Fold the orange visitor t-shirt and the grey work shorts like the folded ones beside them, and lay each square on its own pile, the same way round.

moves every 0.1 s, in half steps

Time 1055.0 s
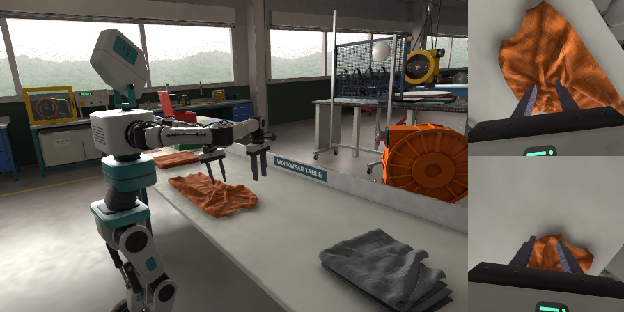C514 R521614592503600502433503426057e482546526 L470626617518598502402518498050e403554667

R479510565502516499500e510498544 L459480515496466507500
R479510565502516499500e508498545 L459480515497468505500
R479510563502516499500e508500547 L457482519497468505500
R480512561500516500500 L454486520496468507500
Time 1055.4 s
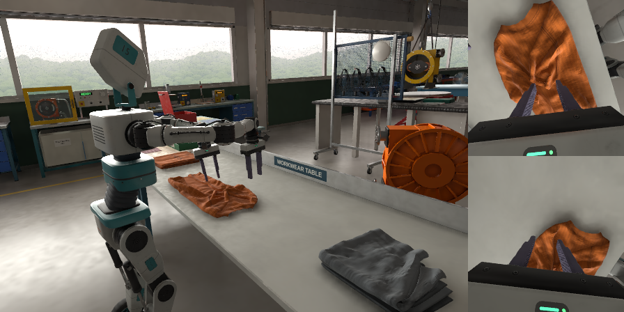C514 R516617607504600503424505435057e483546536 L461622621513599503405514473053e400552673

R481512563502516500500 L456486523496468507500
R479512563502516499500 L455486524496468507500
R478512559502516499500 L452488528496468507500
R476512558502516499500 L452492530496466507503
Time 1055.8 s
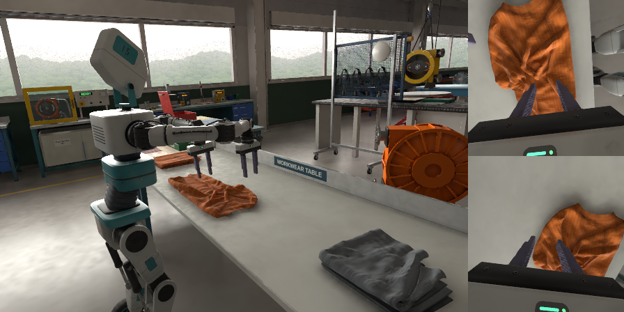C514 R512619620505600503417505445057e484548547 L451619626508600503414508450053e395552680

R479514557502516500500 L450494529496466507500
R479514555502516500500 L450494531496468507500
R480514549502514499500 L453496532497472505500
R482512543502512499500 L458498529497474505500e472494532
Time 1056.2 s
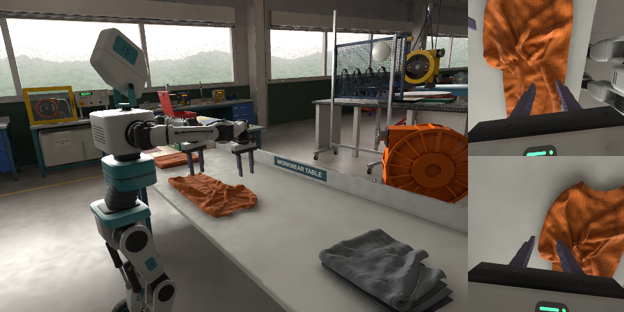C514 R507622632505600503411506455057e482549558 L440617633504600501428503431056e389553689

R486510536500510500500 L464498524499478506500e475494527
R488508526500508500500 L473498520499484504500
R492506517502506499500 L480500514499490504500
R495504511502504499500 L488500509500494502500
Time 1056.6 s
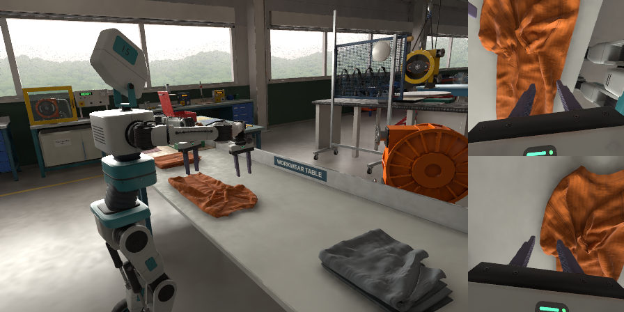C514 R504624638506600504408507461057e481551563 L434617638501600500438500422056e384553694

R499502506500502500500
L500500502500498500500
hold
hold
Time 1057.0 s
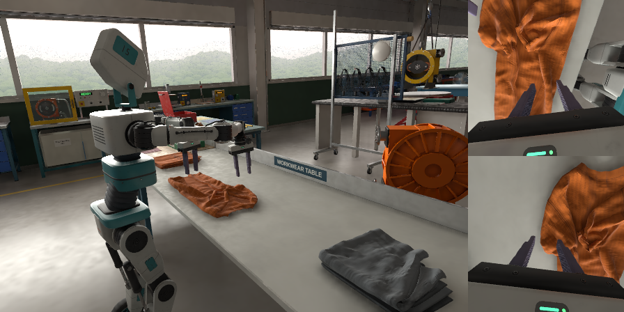C514 R504625639506600504408507462057e480551564 L433617638500600500439500421056e383553694

hold
R497500497500502500500 L497500505
R491500496500504500495 L493500513500496500500
R485500492500506502500 L485498521500492500500
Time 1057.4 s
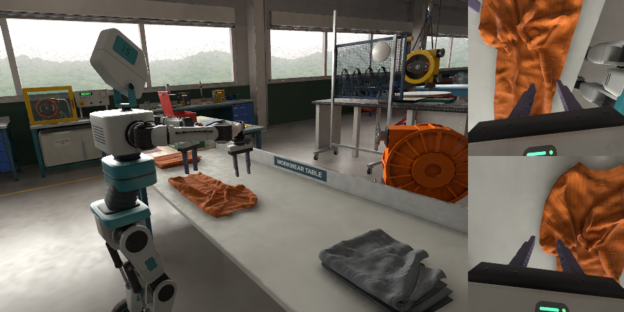C514 R502625638506600504407507464057e481551563 L432617640500600500441500419056e382553695

R478500491500510502488 L479498530500490500500
R470502489500514502500 L472498541500486500500
R464502486499518504479 L466498548500482502500
R459504482499520504500 L462496557500480502500
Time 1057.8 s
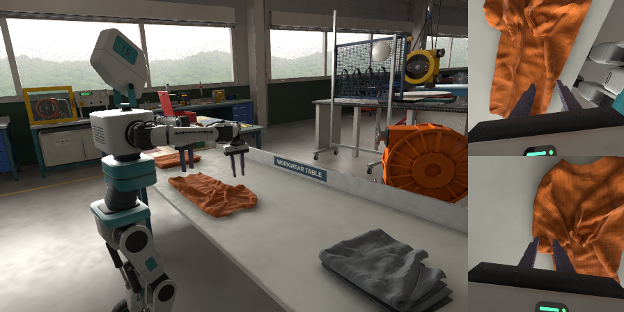C514 R496625635504600503403505475036e482551560 L425616649500600500451500413056e374553702

R455506481499522504491 L459496560500478500500
R455508481497524503500 L457498560500476500500
R459508482497524503491 L455500559500478502500
R461510483499524504500 L458500558500478502500e434494526
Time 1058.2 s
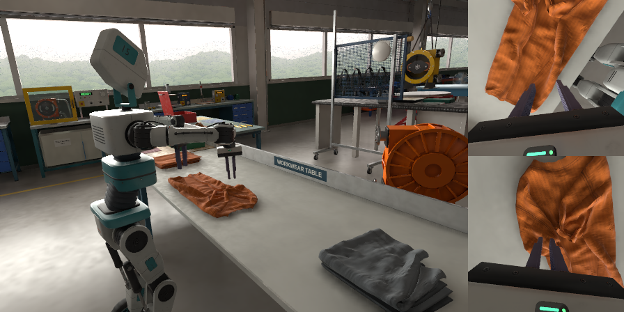C514 R486627631502600501400503493018e482552556 L416616663500600499466499406056e359553709

R461510481499524506495 L458500556502476500500e433490523
R461510481499522504500 L458500556502474500500
R463512481500522502500e502502484 L456500555500472502500
R461516481500522502500e502502484 L454502555500470502500
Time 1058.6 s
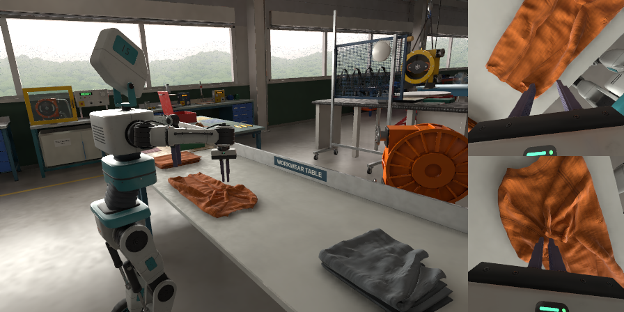C514 R478629627501600500401501510013e483552552 L406616675500600499486499401056e344552713

R459518480500522502500e502506484 L452506555502470500500
R461520481500524502500e501508486 L453508551502470500500
R467522482500524500497 L458506548500468502500
R477526486500522500500 L466508539500468502500
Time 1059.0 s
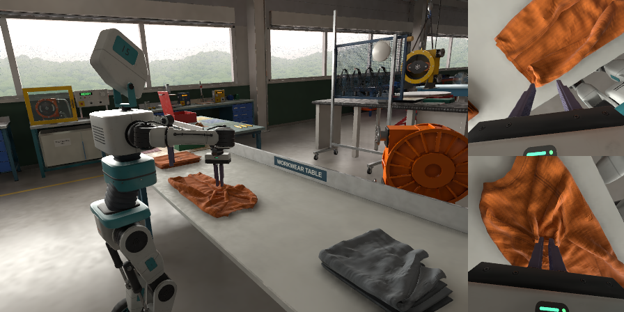C514 R470634623500600500404500528013e483554550 L397617686500600500510500401056e329552714

R485530492500520500500 L472508532500468500500
R493534496500514502500 L482508525500472500500
R496536499 L488506518500476500500
R500536500500500500500 L493506511502480500500
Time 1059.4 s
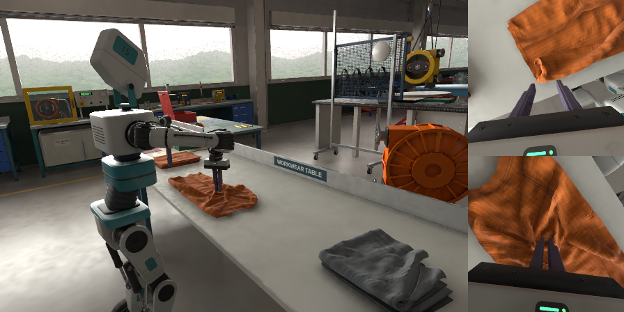C514 R469641622499600500407499536010e483558549 L393619690500600500530500405056e321552714

R500532500 L497504505502484500500
R500522500 L500502502500488500500
R500514500 L500502502500492500500
hold
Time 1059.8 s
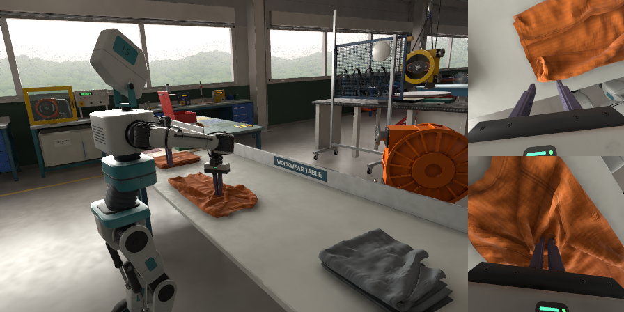C514 R469646622500600500406500535010e482560550 L392620691500600500538500408056e321552714

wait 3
R500500500
hold
R500502500
hold
hold
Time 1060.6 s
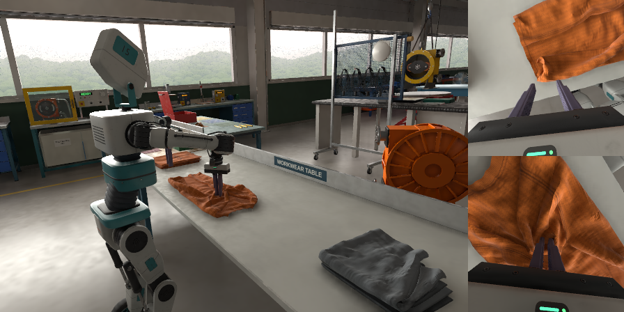C514 R469646622500600500406500535010e482560550 L392620691500600500538500407056e321552714

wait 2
R500502500
hold
R500502500500500500509
R500500500
hold
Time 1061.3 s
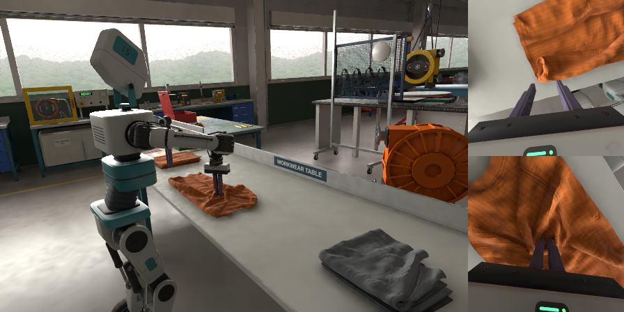C514 R469646622500600500406500535010e482561550 L392620691500600500538500407056e321552714

hold
hold
R500498500
R500498500500500500510
hold
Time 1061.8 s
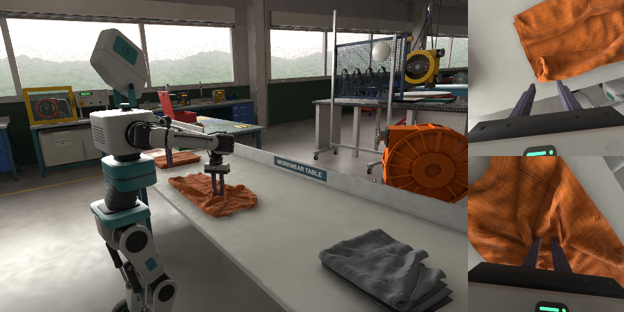C514 R469646622500600500406500535029e482561550 L392620691500600500538500407056e321552714

R502500500
R502502500
R500502500500500500510
hold
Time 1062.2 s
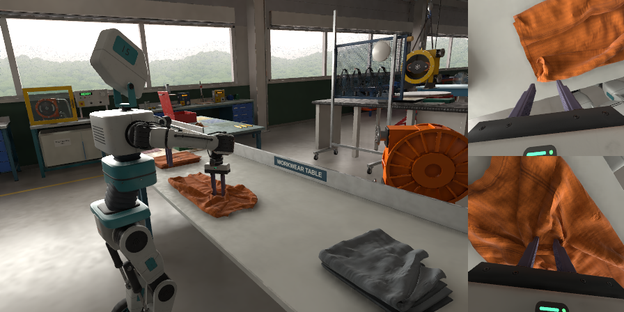C514 R469646622500600500406500535039e482561550 L392620691500600500538500407056e321552714

R500500500
hold
R500502500
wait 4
R500502500
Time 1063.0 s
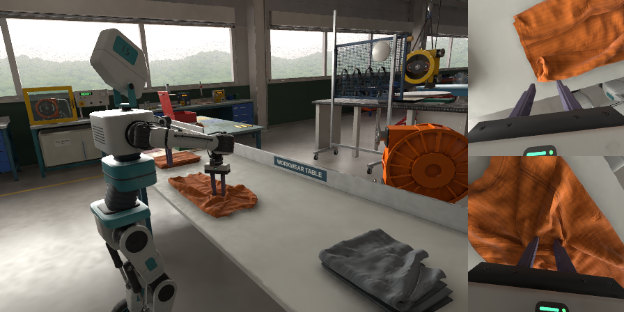C514 R469647622500600500406500535039e482561550 L392620691500600500538500407056e321552714

hold
hold
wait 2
R500502500
hold
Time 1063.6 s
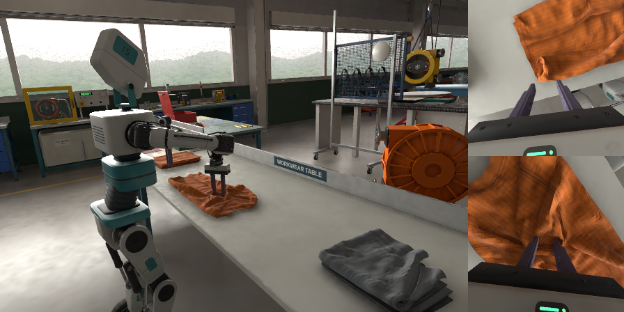C514 R469647622500600500406500535039e482561550 L392620691500600500538500407056e321552714

hold
hold
R500502500
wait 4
R500502500
hold
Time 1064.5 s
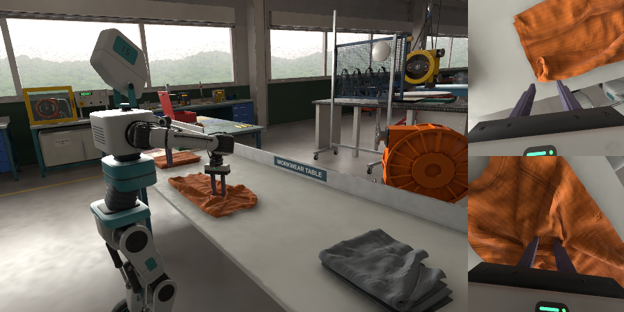C514 R469647622500600500406500535039e482561550 L392620691500600500538500407056e321552714

hold
hold
hold
hold
R500502500
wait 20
R502502499500500500509
hold
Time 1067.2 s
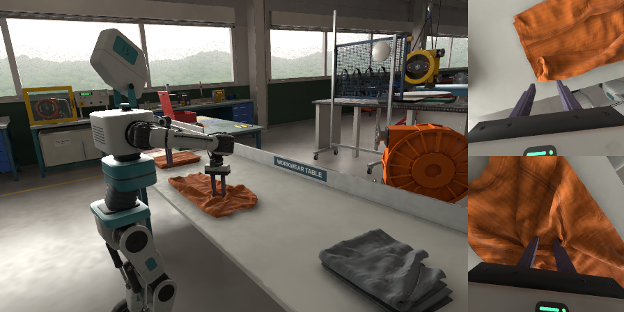C514 R469648622500600500406500535039e482561550 L392620691500600500538500407056e321552714

hold
R500500500
R500498500
R500494500
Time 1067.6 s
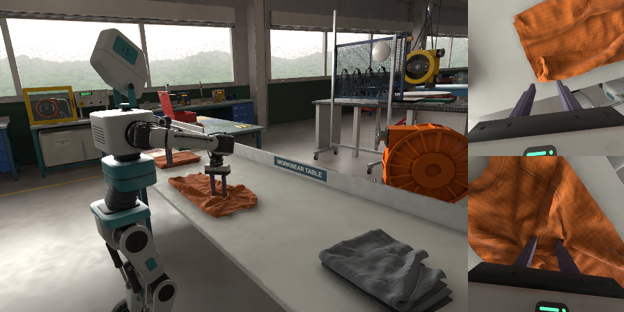C514 R469648622500600500406500535048e482561550 L392620691500600500538500407056e321552714

R502494500500500500510
R502500500
R502502499500500500510
R502502499
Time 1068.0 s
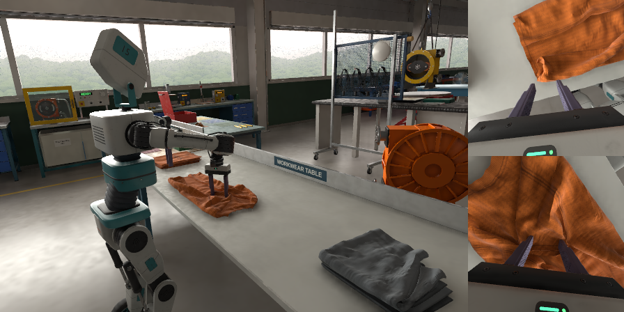C514 R470647622500600500406500535068e482561550 L392620691500600500538500407056e321552714

R502502499500500500510
R504502499
R504502499500500500510
R504502499
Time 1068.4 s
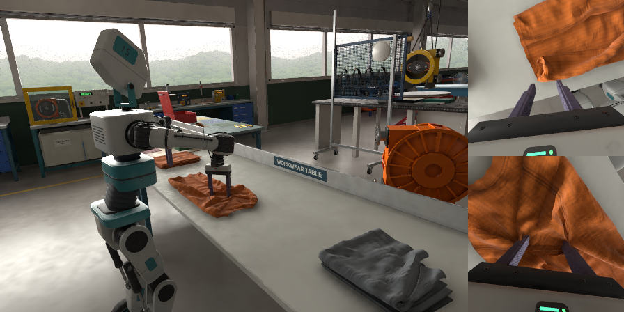C514 R470648621500600500406500535087e482561549 L392620691500600500538500407056e321552714

R504502499500500500510
R504504499
R504504499500500500509
R505502497
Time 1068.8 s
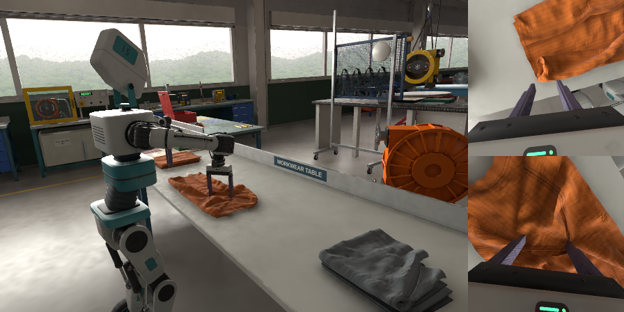C514 R471648621500600500406500535106e482561549 L392620691500600500538500407056e321552714

R505502497500500500510
R505502497
R505502497500500500510
R507502497
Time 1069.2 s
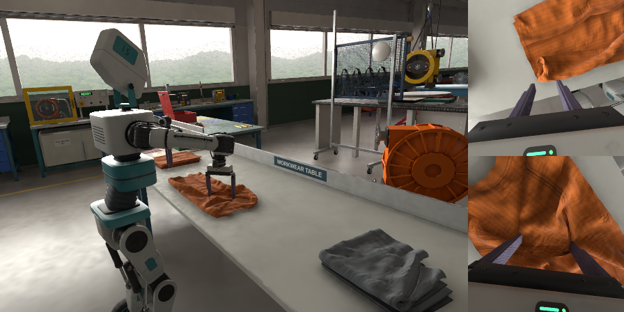C514 R472648620499600500406499535126e482561548 L392620691500600500538500407056e321552714

hold
R502500499
hold
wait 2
R502494500500500498497 L502502499
